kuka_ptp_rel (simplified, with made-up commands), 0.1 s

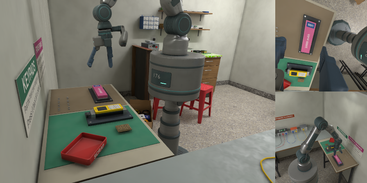R joints 18 29 120 2 37 -86, 443 -125 156, -10 6 -99, -91 40 11, 90. Torso joints 263. Base. Camera 1015 619 351, -69 -64 -34, -69 72 3

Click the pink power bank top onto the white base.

END
